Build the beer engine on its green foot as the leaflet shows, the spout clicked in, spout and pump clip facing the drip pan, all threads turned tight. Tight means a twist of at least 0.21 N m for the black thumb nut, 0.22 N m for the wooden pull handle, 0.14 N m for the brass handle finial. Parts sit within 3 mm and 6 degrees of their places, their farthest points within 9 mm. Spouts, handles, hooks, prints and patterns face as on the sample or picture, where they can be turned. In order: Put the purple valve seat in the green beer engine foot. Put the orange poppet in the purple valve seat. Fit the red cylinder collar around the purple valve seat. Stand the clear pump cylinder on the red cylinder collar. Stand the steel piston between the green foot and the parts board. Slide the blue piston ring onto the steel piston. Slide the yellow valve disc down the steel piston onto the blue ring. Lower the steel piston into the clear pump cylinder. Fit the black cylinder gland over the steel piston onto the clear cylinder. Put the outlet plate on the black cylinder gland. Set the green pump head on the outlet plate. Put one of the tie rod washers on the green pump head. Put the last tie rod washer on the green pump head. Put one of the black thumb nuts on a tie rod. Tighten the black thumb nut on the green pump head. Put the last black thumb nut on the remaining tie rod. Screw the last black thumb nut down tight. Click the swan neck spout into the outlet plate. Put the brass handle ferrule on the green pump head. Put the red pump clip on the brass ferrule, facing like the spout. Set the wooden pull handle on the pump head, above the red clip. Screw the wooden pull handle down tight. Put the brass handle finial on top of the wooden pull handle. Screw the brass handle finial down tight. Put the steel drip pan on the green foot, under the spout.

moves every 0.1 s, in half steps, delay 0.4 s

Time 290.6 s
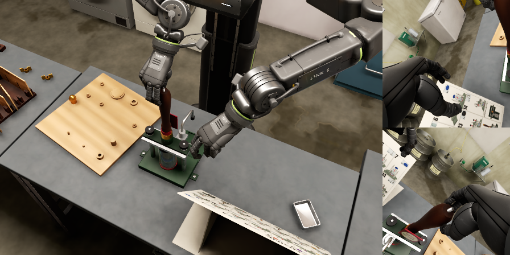C554 R485660392500600500452499412017t505526602i519559605m504552602r491535547l482535543e441585454 L515665357500600500592500540050t512492604i520430606m505429605r492466556l482467550e603603397

Rt509487502i501507500m501513502r500498505l501498504
Rt510486502i501508500m500512502r500499506l501498505
Rt507490500r500500505
Rt502495500m500503500l500500503
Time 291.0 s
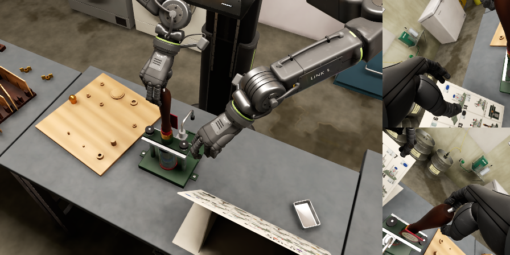C554 R485660392499600499452499412021t503525602i519560605m505555603r492535548l482535544e441585454 L516665357500600500592500540050t512492604i520430606m505429605r492466556l482467550e603603397

Rt500499500
R496498505500496500500t499501500l500500501
R499498504500464500500
R501498503500426500500e449510530
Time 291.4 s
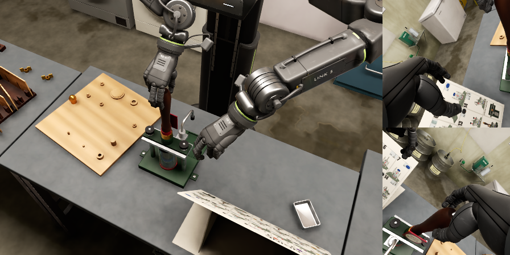C554 R488659391500600500452499412045t513511605i520568605m505568606r492534554l482533548e442585453 L517665357500600500592500540050t512492604i520430606m505429605r492466556l482467550e603603397

R499500504501398498500
R496500505501386498500
R496498505501382498500e438530537
R497496501498382499500
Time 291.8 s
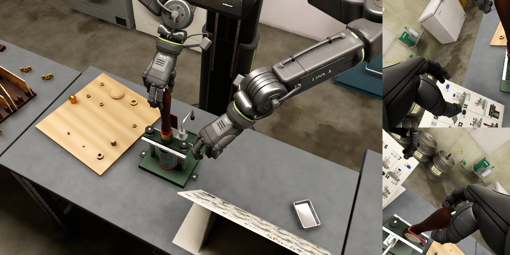C554 R487659391500600500457500410047t513510604i520569605m505569605r492534555l482533550e441585454 L516665357500600500592500540050t512492604i520430606m505429605r492466556l482467550e603603397

R500496500497382497500
R501496498497386497500
R500498500497416495500
R497498501
